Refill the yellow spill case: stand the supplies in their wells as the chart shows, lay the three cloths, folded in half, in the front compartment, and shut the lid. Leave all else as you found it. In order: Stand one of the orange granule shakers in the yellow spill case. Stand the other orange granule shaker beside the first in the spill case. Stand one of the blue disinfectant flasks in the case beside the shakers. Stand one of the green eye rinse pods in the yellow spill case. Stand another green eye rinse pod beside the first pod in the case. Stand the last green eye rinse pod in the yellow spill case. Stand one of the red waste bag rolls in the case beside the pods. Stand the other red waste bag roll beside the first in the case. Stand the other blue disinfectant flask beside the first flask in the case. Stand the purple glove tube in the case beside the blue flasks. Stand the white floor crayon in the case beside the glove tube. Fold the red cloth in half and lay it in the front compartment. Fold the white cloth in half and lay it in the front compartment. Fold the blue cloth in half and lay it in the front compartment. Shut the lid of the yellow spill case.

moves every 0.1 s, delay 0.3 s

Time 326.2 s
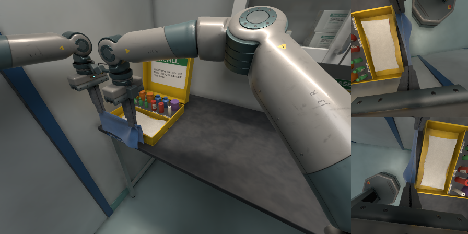C536 R459592359500600500550500587002e540516330 L419592382500600500450500413002e376525309 E498536

R511502516500500500500 L510502516
R511503516 L511502516
R511504515 L511504516
R511504515 L510504515
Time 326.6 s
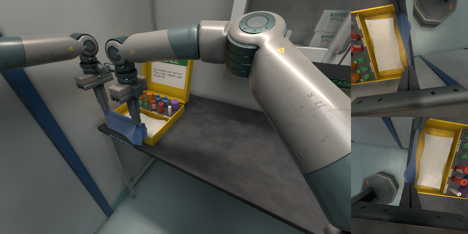C536 R462593363501600500550500587002e540517331 L422593386500600500450500413002e379526312 E498536

R511505515 L510505515
R511505515 L510505515
R511506515 L510506515
R511506515 L510506515
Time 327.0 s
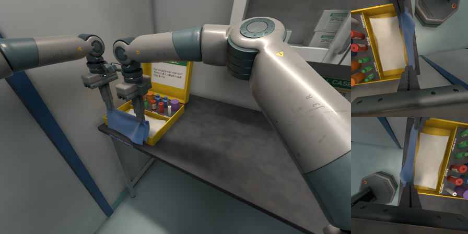C536 R465595369500600500550500587002e542520332 L425595392500600500450500413002e386527317 E498536

R511507515 L510506515
R510508514 L510507515
R510509514 L509508514
R510509514 L509509514
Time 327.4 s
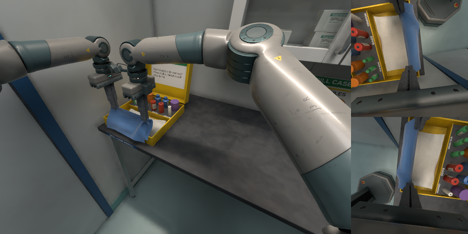C536 R468597374500600500550500587002e543522333 L428597397500600500450500413002e391529321 E498536

R510509514 L508509514
R510509513 L509510514
R510510513 L509510513
R510510513 L509510513
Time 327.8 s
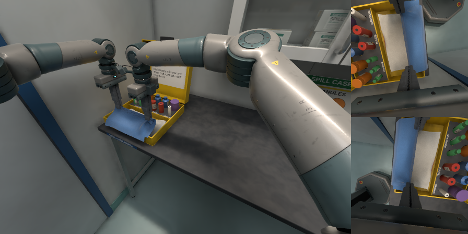C536 R471600379500600500550500587002e544525334 L431600402500600500450500413002e396532324 E498536

R509511512 L509510513
R509511512 L508511513
R509512512 L508511512
R509512511 L508511512
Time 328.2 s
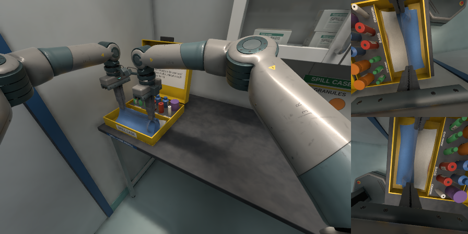C536 R473603382500600500550500587002e544528335 L433603405500600500450500413002e400534326 E498536

R509512511 L508512512
R508512511 L507512512
R508513511 L507513511
R508514510 L507514510
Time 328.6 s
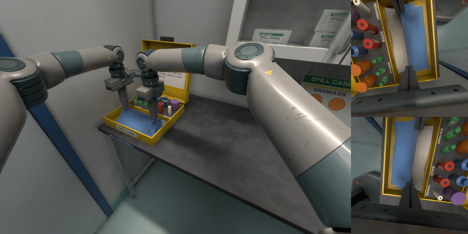C536 R475607387500600500550500587002e544531336 L435607410500600500450500413002e406537329 E498536

R507514509 L506514509
R507513508 L506512508
R506511506 L505511506
R505509505 L504509505
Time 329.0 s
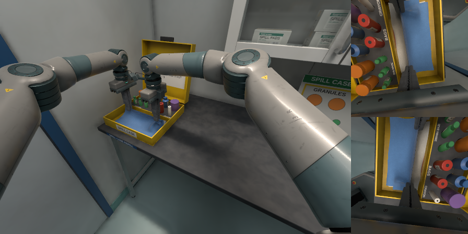C536 R478612391500600500550500587002e544535337 L438612414500600500450500413002e413542332 E498536

R504507504 L503506504
R503505503 L502504503
R503503501 L502502501
hold
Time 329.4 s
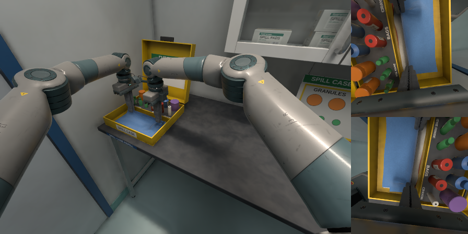C536 R479615393500600500550500587002e544538338 L439615416500600500450500413002e417545334 E498536

hold
hold
R501500498500500500513 L500499498501500500513
hold
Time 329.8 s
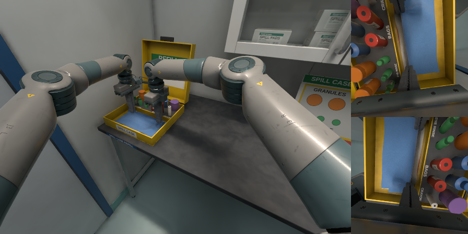C536 R480616394500600500550500587002e544539338 L440616417500600500450500413002e418546334 E498536

hold
hold
hold
hold
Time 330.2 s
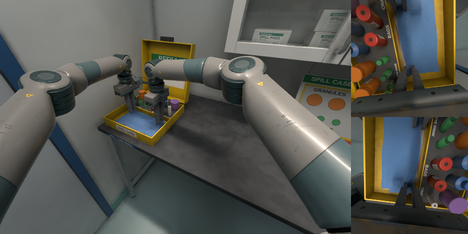C536 R480617394500600500550500587015e544539338 L439616417500600500450501413015e417545334 E498536

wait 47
L501499498
R503498499 L502499498
L503499498
hold
hold
R501499498
hold
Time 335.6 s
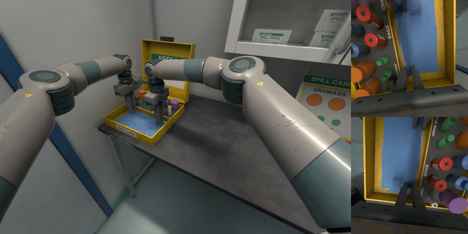C536 R480617394500600500550500587015e544538338 L440616417500600501450501413015e417545334 E498536

hold
R501499500 L501498499
R502498502 L502498501
R503498505 L503497503499500501500
R503497506 L503496504
R503494506 L503492504
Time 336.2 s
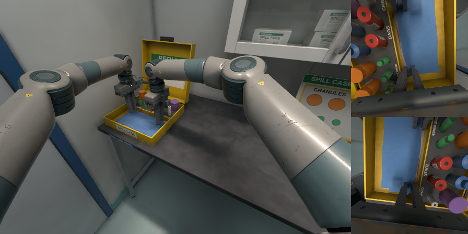C536 R480616394500600500550500587015e544538338 L440616417500600501450501413015e418545334 E498536

R503490504 L503489502
R502485502 L502484500
R501480500 L502480499
R501477498 L501477497
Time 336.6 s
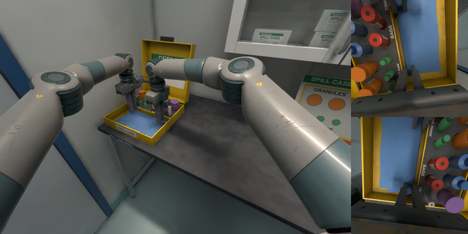C536 R481616396500600500550500587015e543539338 L441616419500600499450499413015e423547335 E498536

R501474496 L501474495
R502473494 L501474492
R502473492 L501473491
R502475492 L501474490
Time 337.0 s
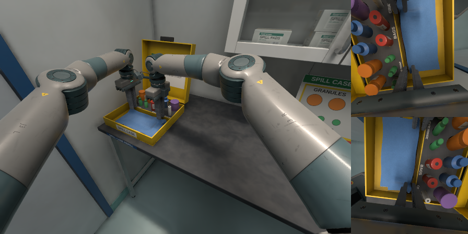C536 R481611397500600500550500587015e543537337 L441611420500600499450499413015e427545335 E498536

R501476493e498487496 L501477491
R501479493 L501479492
R501481494 L501482493
R501484494 L501485493
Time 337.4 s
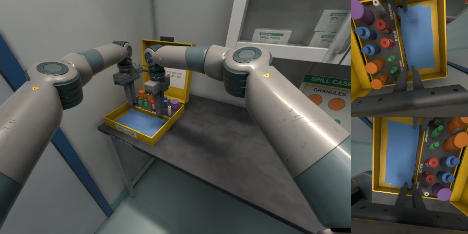C536 R481602395500600500550500587015e544531336 L441602418499600500450499413015e423539334 E498536

R502487495 L501487494
R501490496 L501489495
R501492497 L501491495
R501494497
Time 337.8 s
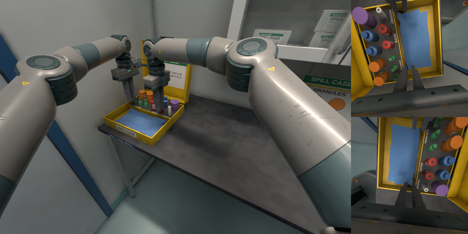C536 R481597393500600500550500587015e544527335 L441597416499600500450499413015e422536333 E498536

hold
R501498498
hold
hold
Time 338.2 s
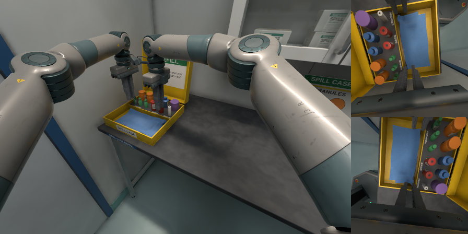C536 R481595393500600500550500587015e545526335 L441594416499600500450499413015e421534333 E498536

L501499498 B500496500
B502484500
B504468500
B506454500
B506448499
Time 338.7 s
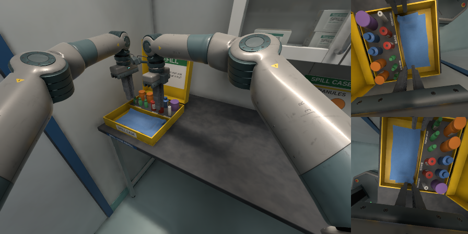C536 R482594392500600500550500587015e545526335 L441594416500600500450499413015e422534333 E498536

B506450499
B505460499
B503475500
hold
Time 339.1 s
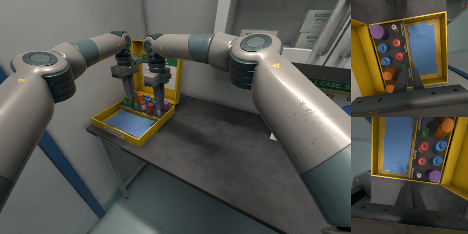C536 R482594393500600500550500587015e547526335 L442594416499600499450499413015e424534333 E498536

hold
hold
hold
hold
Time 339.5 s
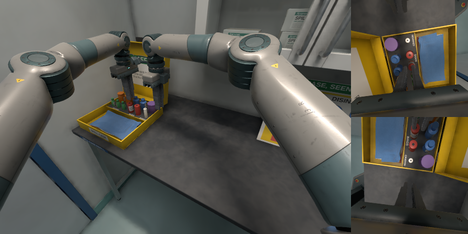C536 R481594392500600500550500587015e543526335 L441594415499600500450499413015e420534332 E498536

hold
hold
hold
R500499497 L499496497501501500500
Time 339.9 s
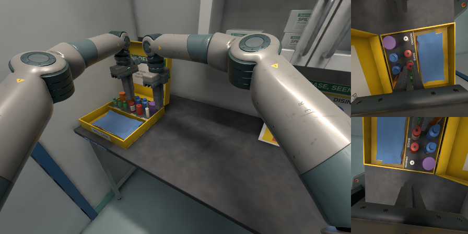C536 R481594392500600500550500587015e545526335 L441594416500600500450499413015e422534333 E498536

R501498496 L499492497501502501503
R501497494 L497487496502503502500
R500496491500500500503 L495482495502504503504
R499496489 L493477494503505504500
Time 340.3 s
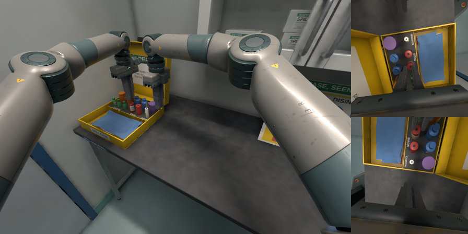C536 R481594392500600500550500587015e545526335 L441594416499600500450499413015e421534333 E498536

R498496486 L491472494503506504505
R498495485500501500500 L490468494504508505500
R498494482500501500503 L490464494504509505505
R498493480 L491463495505511506500
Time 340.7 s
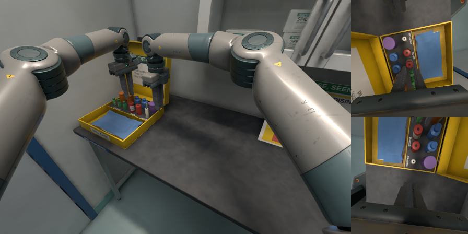C536 R481594390500600500550500587018e546524334 L440589415496600502446500416028e418529331 E498536

R497492478 L491462496506513506506
R497492477500501501500 L493464499507515506500
R497492476500501501504 L496467501508516506505
R497492476 L498470503508516505500
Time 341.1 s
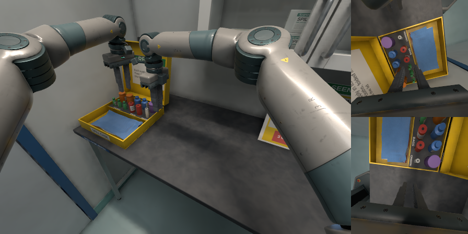C536 R480592385500600500551500586021e549521334 L436578414491599508438501422039e414522327 E498536

R498493477500501500500 L500473504508516505505
R497493477 L501474505508517505500
R498493476500501500504 L502475506508517505506
R498493476 L502474506508517505500
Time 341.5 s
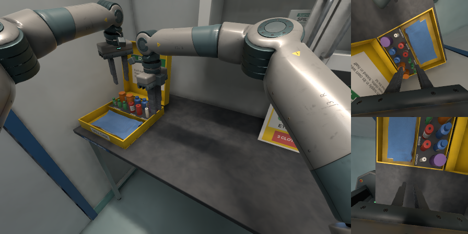C536 R479590378500600500551500586025e552518333 L435568414487598518425502434049e411516324 E498536

R499493476499501500504 L502474506508517505505
R499494476499501500500 L503474505508517505500
R500494476499502500504 L503474506508517504505
R500494476500502500500 L503474506508517504500
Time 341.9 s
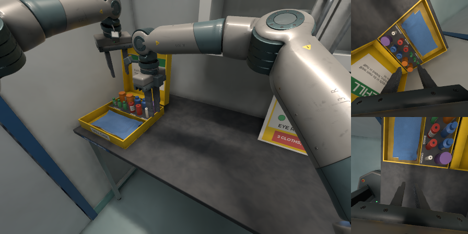C536 R478588371500600501552499585033e554515331 L435560417487595528414503449060e408513321 E498536

R501494475500502500505 L503474507508517504506
R501495475500502500500e505490495 L504475507509517504500
R502495475500502500505 L506476509510517503504
R503495476500502500500 L508477511510516502500
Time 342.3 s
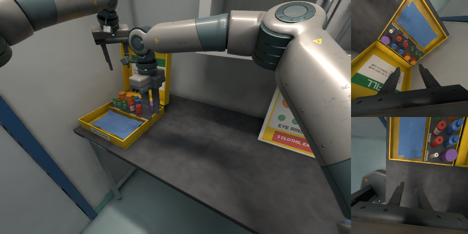C536 R477586364500600500554500584042e556512330 L435553419488592539406502466071e405510318 E498536

R503496476500502500505 L509479514510516501505
R503496476499502500500 L511480516511515500500
R503496476499503500504 L513481518511515499505
R503496475 L514481519512515499500
